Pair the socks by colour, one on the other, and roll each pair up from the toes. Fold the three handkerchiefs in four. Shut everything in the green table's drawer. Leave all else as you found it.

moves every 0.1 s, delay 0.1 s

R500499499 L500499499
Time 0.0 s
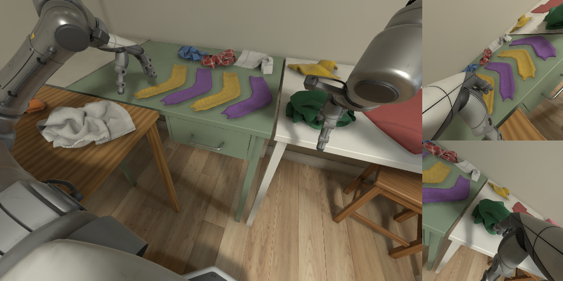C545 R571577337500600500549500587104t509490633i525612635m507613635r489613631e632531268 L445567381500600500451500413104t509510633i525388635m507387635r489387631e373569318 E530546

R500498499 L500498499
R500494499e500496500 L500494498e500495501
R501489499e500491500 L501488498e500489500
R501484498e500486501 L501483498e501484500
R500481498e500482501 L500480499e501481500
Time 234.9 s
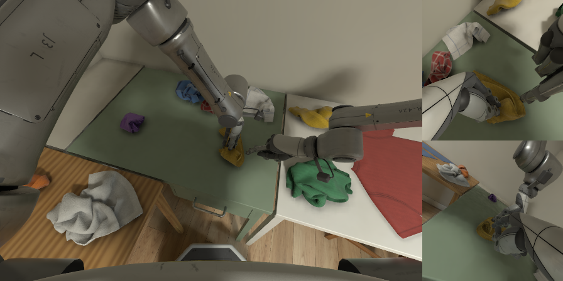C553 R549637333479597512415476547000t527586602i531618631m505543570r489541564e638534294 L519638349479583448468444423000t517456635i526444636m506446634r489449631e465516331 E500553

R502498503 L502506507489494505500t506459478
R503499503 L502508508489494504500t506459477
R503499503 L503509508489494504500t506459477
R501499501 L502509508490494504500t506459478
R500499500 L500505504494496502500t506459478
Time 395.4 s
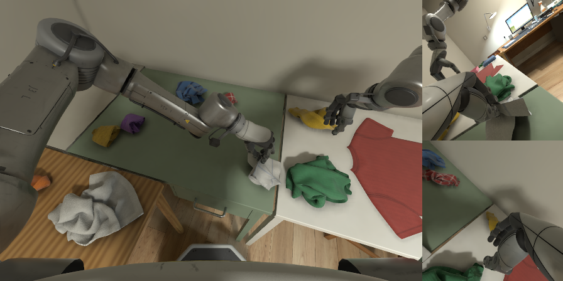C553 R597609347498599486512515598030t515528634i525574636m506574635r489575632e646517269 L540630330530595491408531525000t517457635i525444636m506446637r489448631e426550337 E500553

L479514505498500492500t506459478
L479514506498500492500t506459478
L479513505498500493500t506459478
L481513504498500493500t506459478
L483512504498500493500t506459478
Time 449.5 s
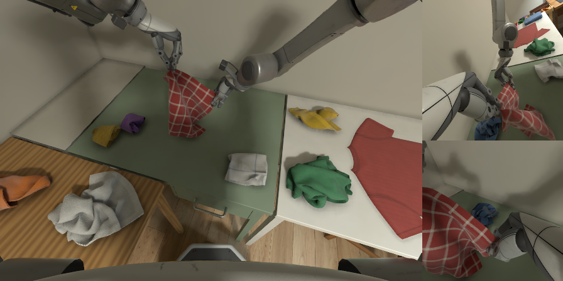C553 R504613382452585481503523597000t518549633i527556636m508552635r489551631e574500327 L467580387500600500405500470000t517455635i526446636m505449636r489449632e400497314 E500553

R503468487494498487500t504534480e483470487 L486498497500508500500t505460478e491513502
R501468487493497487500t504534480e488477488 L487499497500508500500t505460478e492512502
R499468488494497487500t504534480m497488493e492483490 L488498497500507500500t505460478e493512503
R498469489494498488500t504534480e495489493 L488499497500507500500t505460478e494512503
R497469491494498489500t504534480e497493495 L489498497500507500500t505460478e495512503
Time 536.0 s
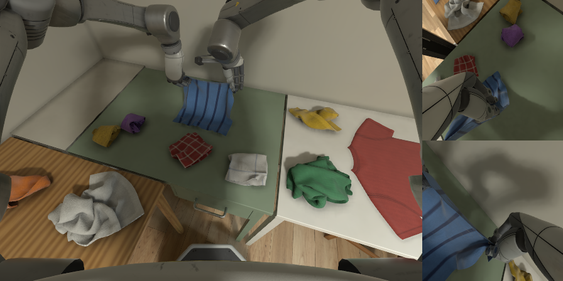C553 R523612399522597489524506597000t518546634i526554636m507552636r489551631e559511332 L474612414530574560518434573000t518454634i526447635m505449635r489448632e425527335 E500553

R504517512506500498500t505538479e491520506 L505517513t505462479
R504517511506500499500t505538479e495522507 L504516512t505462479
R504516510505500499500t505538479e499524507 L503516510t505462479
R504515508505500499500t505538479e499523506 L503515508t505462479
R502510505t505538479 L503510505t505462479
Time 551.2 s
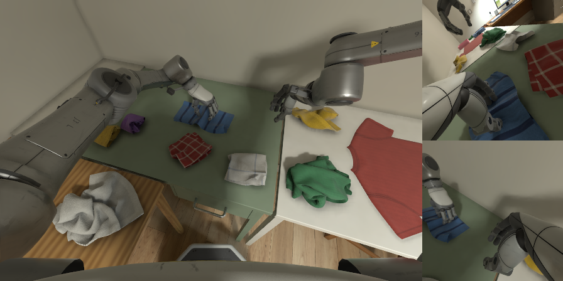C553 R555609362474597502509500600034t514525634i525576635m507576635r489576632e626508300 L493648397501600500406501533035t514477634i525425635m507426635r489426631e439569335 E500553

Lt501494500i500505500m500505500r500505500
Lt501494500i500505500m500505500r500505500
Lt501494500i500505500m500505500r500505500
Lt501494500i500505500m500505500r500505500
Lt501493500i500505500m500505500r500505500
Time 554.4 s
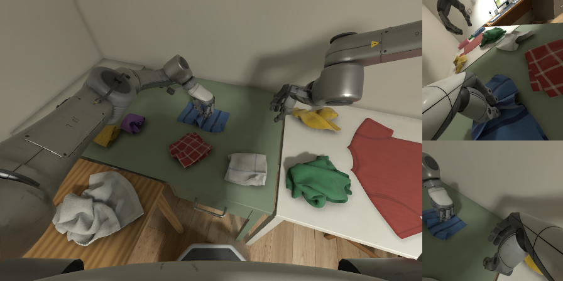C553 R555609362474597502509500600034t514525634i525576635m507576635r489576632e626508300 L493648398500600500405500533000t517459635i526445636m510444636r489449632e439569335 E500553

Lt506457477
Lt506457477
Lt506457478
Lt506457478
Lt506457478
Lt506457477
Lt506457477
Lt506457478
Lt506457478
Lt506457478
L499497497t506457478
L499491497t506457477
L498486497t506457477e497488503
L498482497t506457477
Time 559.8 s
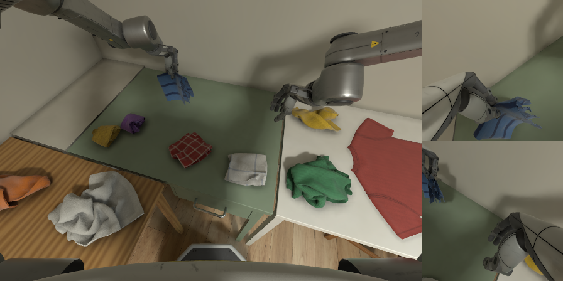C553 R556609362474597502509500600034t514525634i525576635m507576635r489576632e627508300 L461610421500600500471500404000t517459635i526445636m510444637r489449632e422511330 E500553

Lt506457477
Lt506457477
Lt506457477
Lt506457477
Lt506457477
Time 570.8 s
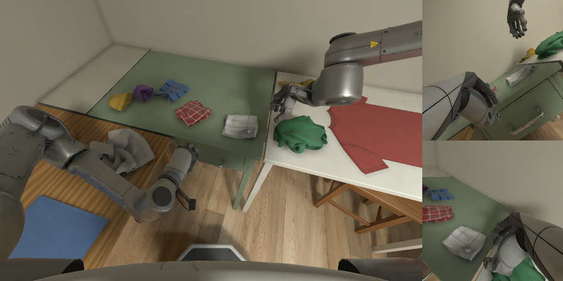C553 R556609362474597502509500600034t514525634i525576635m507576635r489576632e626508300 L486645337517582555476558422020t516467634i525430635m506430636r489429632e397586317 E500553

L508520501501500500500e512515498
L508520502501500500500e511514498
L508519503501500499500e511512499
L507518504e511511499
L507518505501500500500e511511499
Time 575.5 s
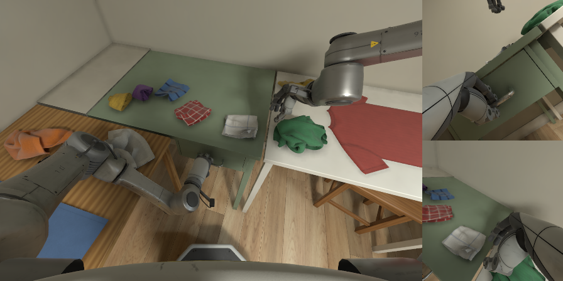C553 R555609362474597502509500600034t514525634i525576635m507576635r489576632e626508300 L498677351518579559477562425000t517457634i525440636m506443636r488438632e414602315 E500553

Lt501493497i499507498m500503499r500502499
Lt502480491i497515495m500507497r500503499
Lt504469482i496522490m499511494r500505498
Lt504467482i495523489m499510494r500505498
Lt503469483r500505498
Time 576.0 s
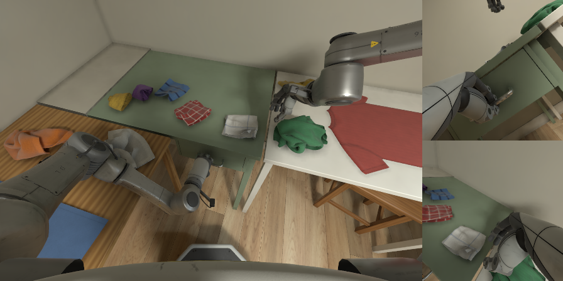C553 R555609362474597502509500600034t514525634i525576635m507576635r489576632e626508300 L498677351518579559477561424000t518451632i523442635m505447634r488440631e414602314 E500553

Lt503470484i497523489
L499497496t503470483
L499498494t503470483
L498498492t503471484
L497498489t502471484
L496498487t502471484i496524488
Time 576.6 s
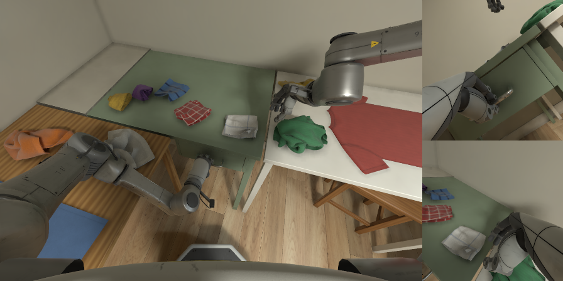C553 R555609362474597502509500600034t514525634i525576635m507576635r489576632e626508300 L498678350518579559477562425000t518451632i524442636m505447634r488441630e413603314 E500553

L496498485t502471484e498501498
L495498483t502472484m500508496e498502498
L494498480t502472484e496503496
L493498477t501472485
L493497475t501472485
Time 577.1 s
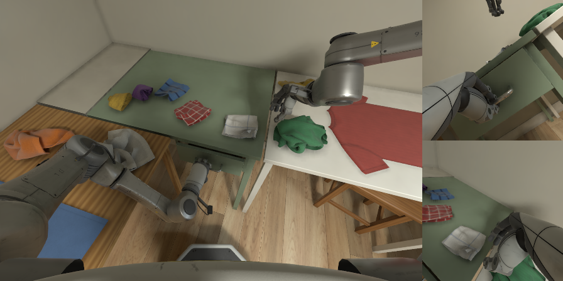C553 R555609362474597502509500600034t514525634i525576635m507576635r489576632e626508300 L495678343518579559477561424000t519451632i524442636m505447634r488441630e411605312 E500553

L492497473t501472485
L491497470t501472485e494507492
L491498468t501472485e491510487
L490498466t504469482i496522489e485515479
L499498500t504469482i496522489
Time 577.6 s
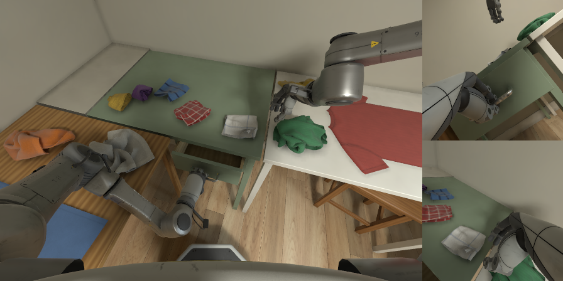C553 R555609362474596502509500600034t514525634i525576635m507576635r489576632e625508300 L492678333518579559477562425000t518451632i524443635m505448634r488441630e408607309 E500553

Lt504469483
Lt503470483m501507496
Lt504470483
Lt504469483
L499499500499500500500t504469483i495522489
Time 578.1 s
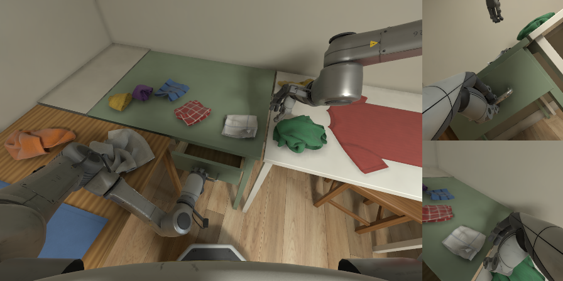C553 R555609362474597502509500600034t514525634i525576635m507576635r489576631e625508301 L492678334518579559477562425000t518451632i525443635m506449633r488442630e408607310 E500553

L499499500494500502500t504469483
L499498500490500503500t504470483i495523489m499507496
L499497499488500504500t504470483r500501500
L498497497487500504500t504470483e496485509
L498497494487500504500t503470483i495525488
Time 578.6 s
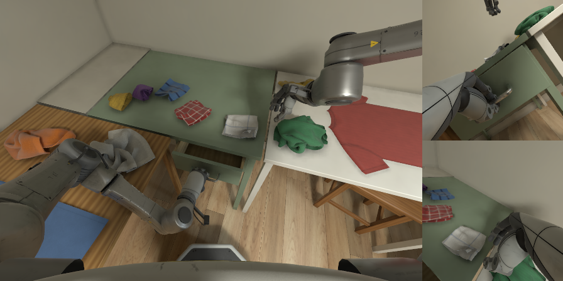C553 R556609362474597502509500600034t514525634i525576635m507576635r489576631e626508300 L493678334514587546475549416000t519450632i525442636m506450633r488443630e407602312 E500553

L497497491487500504500t503471483
L496497487487500504500t503471483i495526487
L495497483489500503500t503472484e495491505
L494497480493500502500t503472484e496495502
L493497479t503472484e495500498
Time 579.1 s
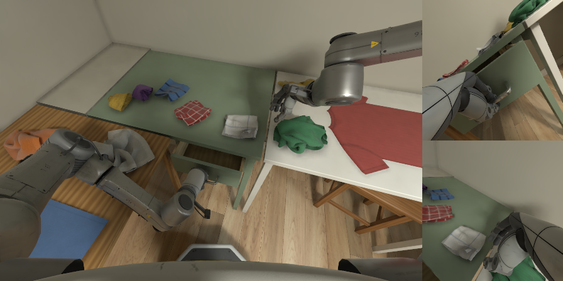C553 R555609362474597502509500600034t514525634i525576635m507576635r489576631e626508300 L491678328508596526473527408000t519448631i525441636m506450633r488443630e405597314 E500553

L493497478t503472484e495504494
L493498476t503472484i494527487e495506493
L493498475t503471483e495506493
L493497476t503472484
L493498477t503472483
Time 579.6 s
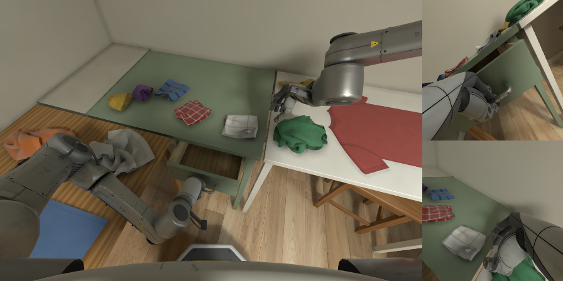C553 R556609362474597502509500600034t514525634i525576635m507576635r489576632e626508300 L488679318507597525473526407000t519448631i526441636m506450633r488443630e403601310 E500553

L494498479t503471483
L496497486t503472483m500506497
Lt503472483i494528486
Lt503471483
Lt503471483
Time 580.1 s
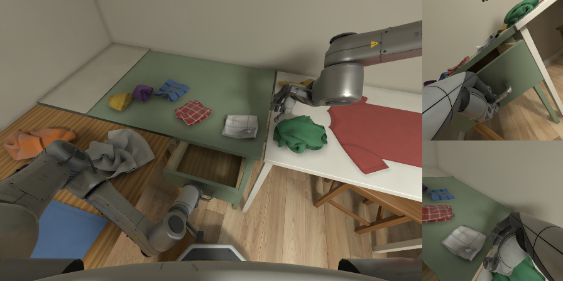C553 R555609362474597502509500600034t514525634i525576635m507576635r489576631e626508300 L486679312507597525473526407000t519448632i525441636m506450633r488443630e402603308 E500553

L499498495t503471483i494528486
L497498490t503471483
L495497484t503471483
L494497480t503471483e492508488
L494498478t503471483e488511483
L493498476t503471484
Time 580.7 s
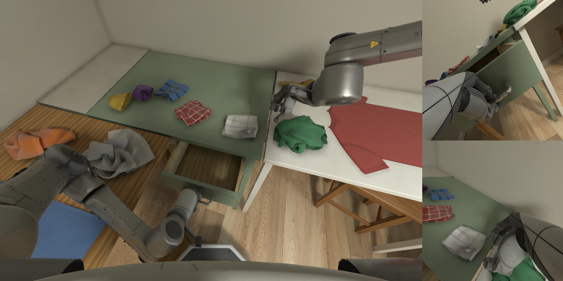C553 R555609362474597502509500600034t514525634i525576635m507576635r489576631e626508300 L485679307507597525473526407000t519448631i526441636m507450633r488443630e399607303 E500553

L493497475t503471484r501501500
L493498476t503471483i493529486e489511482
L494498477t503471483e487512478
L494498479t504471483i493530485e490509482
L495498481500501500500t504471483e493506487
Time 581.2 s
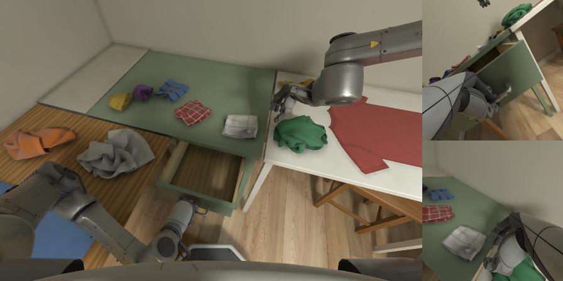C553 R556609362474597502509500600034t514525634i525576635m507576635r489576631e626508300 L482679297507597525473526407000t519448632i526441637m507450633r489443631e394612294 E500553

L496498484t504471483e493505488
L496498487t504471483e494504489
L498498491t504471483e496502493
Lt504471483e498501497
Lt504471483
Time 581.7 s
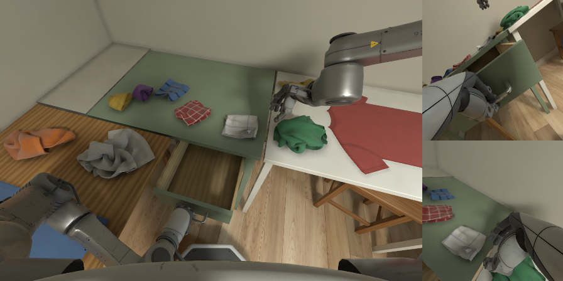C553 R556609362474597502509500600034t514525634i525576635m507576635r489576632e626508300 L480679292507597525472526407000t519448632i526441637m507450633r489443631e392614290 E500553

Lt504471483
Lt504471483e502498505
Lt504471483e511493518
Lt504471483i493531484e520489530
Lt505471483e525486534
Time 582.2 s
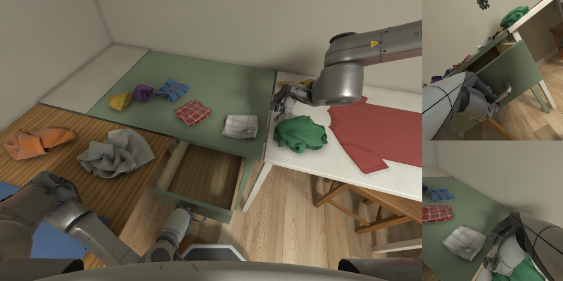C553 R556609362474597502509500600034t514525634i525576635m507576635r489576632e626508300 L480679292508597525472526407000t519448632i526441637m507450633r489443630e396612296 E500553

L500497496500500500500t505471483e528486534
Lt505471482e522489525
Lt505471483
R499498498 Lt505471483
L499498497t505470482m499506497
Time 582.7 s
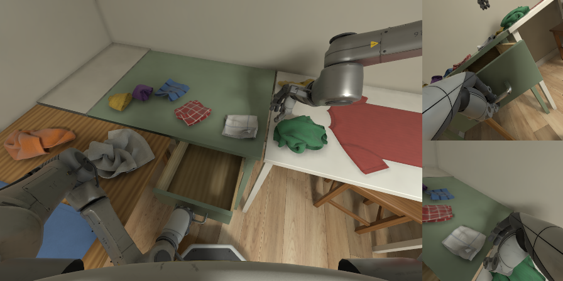C553 R555609362474597502509500600034t514525634i525576635m507576635r489576632e626508300 L480679292508597525473526407000t519448632i526441637m506450633r489443630e405608306 E500553

Lt505470482
Lt505471482
L498497493t505471483
L497497488t505470483e494506492
L496498483e489510484
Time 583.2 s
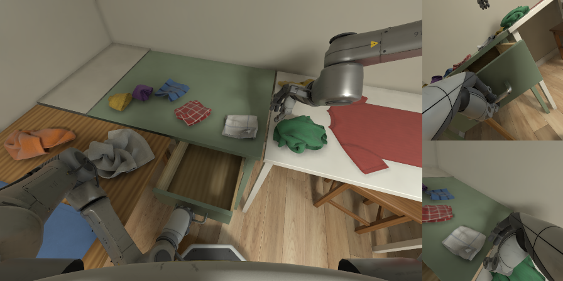C553 R555609362474597502509500600034t514525634i525576635m507576635r489576631e626508300 L480679291507597524473526407000t519448632i526441637m506450633r489443630e404609304 E500553

L495498480e485512478
L494497479e484512476
L495498480e483512475
L495498481e483511474
L495498481e484509473
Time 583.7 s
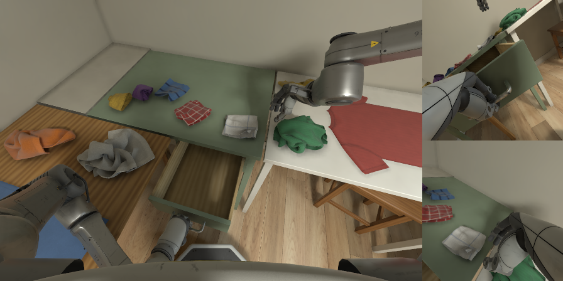C553 R555609362474597502509500600034t514525634i525576635m507576635r489576632e626508300 L478678284507597524473525407000t519448632i526441637m506450633r489443631e396615292 E500553

L495498482t506470482i493532483e486507476
L496498484e489505481
L497498487e492505485
L498498490e492503487
L498498493t503471482i493532483r499500500e494502491
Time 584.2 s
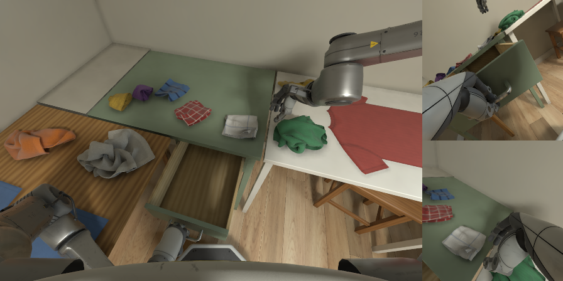C553 R555609362474597502508500600034t514525634i525576635m507576635r489576631e626508300 L476679278507597524473526407000t519448632i525441637m506450633r489443631e391618282 E500553

L499498494t503471482
Lt503471483
Lt503471483m500505497
Lt503473485i494525488m500505498
L500497497t501487494i497514495m500502499
L500497498t500501500i499500500m499500500e496500495
L500498498i499500500r500499500e495500493
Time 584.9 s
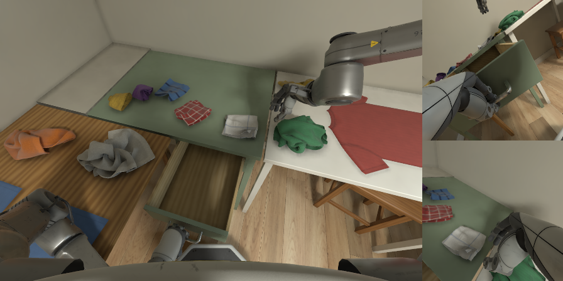C553 R556609362474597502509500600034t514525634i525576635m507576635r489576631e626508300 L476678277507597524473526407000t519449632i526440637m506450634r488442631e390619280 E500553

L500498498i499500500m500499500
Lt500500499i500501499m500499499r500498500
L500498498t500502500i500500499m500498500r500497500e496500493
L500498497t499507500i500496498m500492500r500494500e493501489
L499497497t498513502i500493498m501485502r500491500e493501489
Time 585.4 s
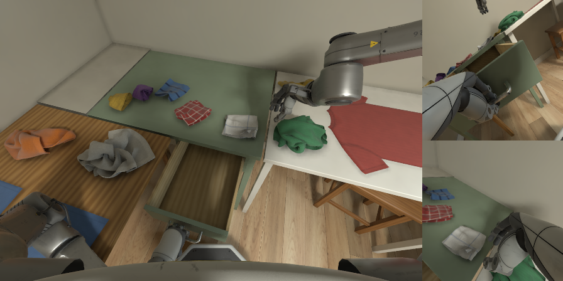C553 R555609362474597502509500600034t514525634i525576635m507576635r489576632e626508301 L476678277508597524472526407000t519450632i526438637m505447634r488439631e388619277 E500553

L498494497t497516502i499492499m501486500r500489500e493501490
L499490497m501487501r500493501e493500490
L500487497t499506501i499498501m501488501e492500487
L500483497m501491500e490499484
L500486498t500501501i500502500e492499487
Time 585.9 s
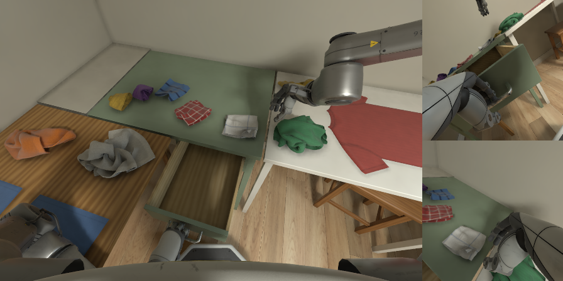C553 R556609363474597502509500600034t514525634i525576635m507576635r489576632e626508301 L475675275508597525472526407023t516467634i525428636m507429636r488427632e384620270 E500553

L500493499t500501500i500503499r501501500
Lm500497500r500502500
L500499501m500499501
hold
R500496499 L500497501i500499500m500500501
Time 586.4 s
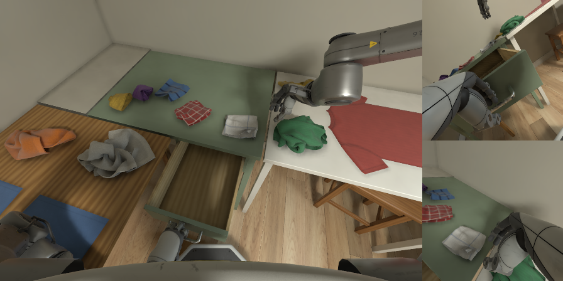C553 R556609363474597502509500600034t514525634i525576635m507576635r489576631e626508301 L475672275508597525472526407023t515468634i525431635m507427635r488430632e383620268 E500553

R500489499e499491501 L500490500e500490502
R500481499e499482501 L499482500m500501500e500481502
R499475499e499477500 L500475500e499477501
R499475498e500478500 L500475499m500502500e499478500
R500475499e500477500 L500475499e499478500
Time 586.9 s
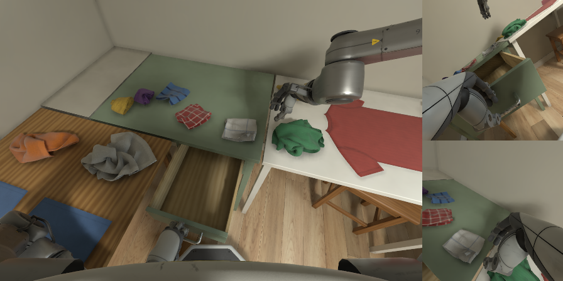C553 R555608363474597502509500600034t514525634i525576635m507576635r489576631e626507300 L475670275508597525472526407023t515468634i525430635m507429636r488430632e383620268 E500553

R500477499e499478501 L499477499e500478501
R500478499e499479501 L499479499e500479501
R499479499e499480501 L500480499e500479501
R499483499e499482503 L500483499e501479501
R499490499e498489505 L500491499e501484502
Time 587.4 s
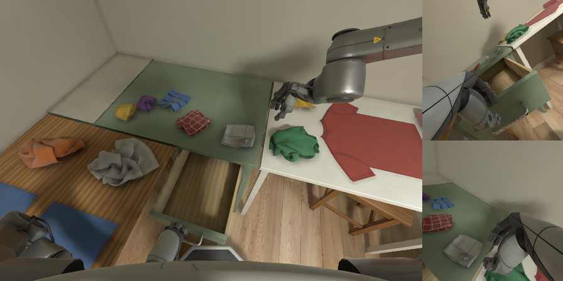C553 R555608363474597502509500600034t514525634i525576635m507576635r489576632e626507300 L475671275508597525472526407022t515468634i525430635m507430636r488430632e383620268 E500553

hold
hold
hold
hold
L503493513500501500500t500501500i500499500m500499500r500499500
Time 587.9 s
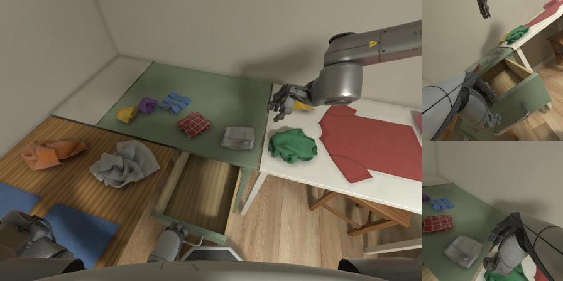C553 R555609363474597502509500600034t514525634i525576635m507576635r489576632e626508301 L475672275508597525472526407022t515468634i525430635m507430636r488430632e383620268 E500553

L506488526500502500500t499505500i500495500m500496500r500495500
L507486533500502500500t499508500i500492500m500493500r500492500e501488526
L506486533500502500500t499506500i500494500e501486528
L504487534501502500500e499483526
L502487533501502500500e497481524
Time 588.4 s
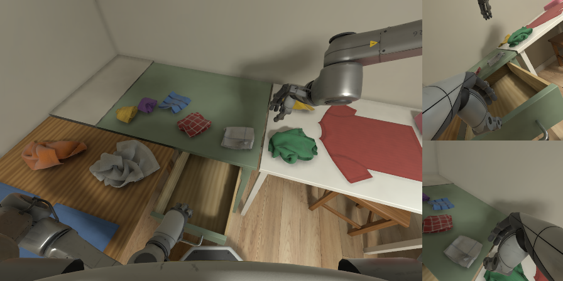C553 R555609363474597502509500600034t514525634i525576635m507576635r489576632e626508301 L478666291508597524469526408037t514476634i525422635m507423636r488422632e383613280 E500553

L500487534502504500500e493476525
R500499498 L497487536502506499500e489470524
L495486538502506498500e485466522
L492486539503506498500e484463519
L489486539503506498500e483460516
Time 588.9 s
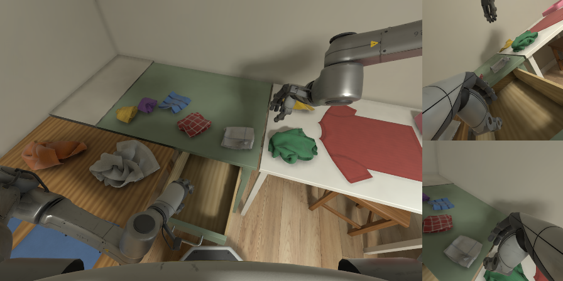C553 R556609362474597502509500600034t514525634i525576635m507576635r489576632e626508300 L477659311512596526461529413037t514476634i525422635m507423636r488422632e377598292 E500553

L488487540503506499500e483460513
L487488540503506499500e484462510
L486488540503506498500e486464507
L486489540502506498500
L487491539502506499500
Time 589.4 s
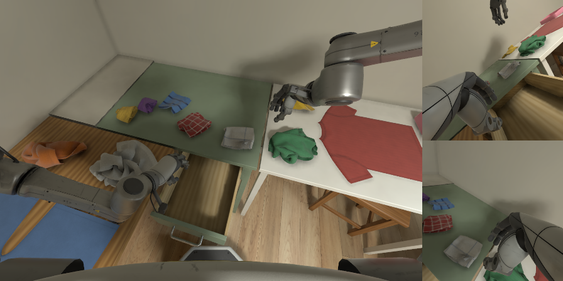C553 R556609362474597502509500600034t514525634i525576635m507576635r489576632e627508300 L470653333517594529452534419037t514476634i525422635m507423636r488422632e369578296 E500553

L488494537503506499500
L489495535503506498500e495485501
L490498533503506498500e498491501
L492500532503505498500e500499500
L493501532503505497500e500505498
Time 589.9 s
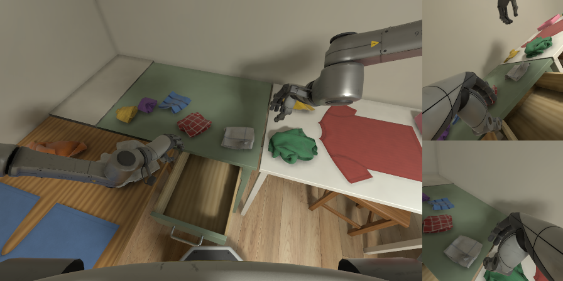C553 R556609362474597502509500600034t514525634i525576635m507576635r489576631e627508300 L465652353523592531444539427037t514476634i525422635m507423636r488422632e367572296 E500553

L493502531502505497500e501511496
L493503530502504498500e502518494
L494504529503504498500e503527489
L495505527503505498500
L495506525502504498500
